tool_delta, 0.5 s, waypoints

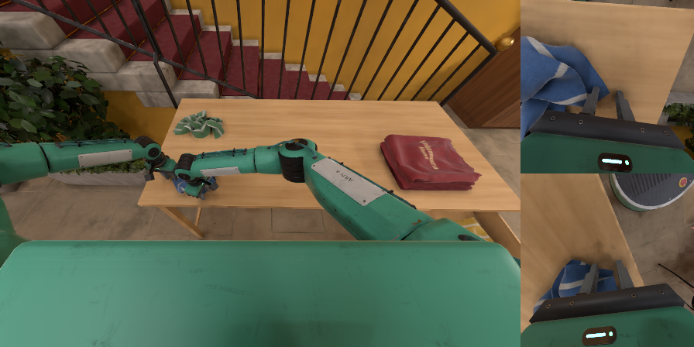R -244 697 339, 1 100 0, -30 0 -95, 33. L -415 698 423, 1 100 -1, -99 1 14, 32. Base. Head 0 57. Camera 1532, 0 84 54, 100 0 0

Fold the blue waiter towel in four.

R499497509499500499485 L499496505500500500487 B500500500 E500500
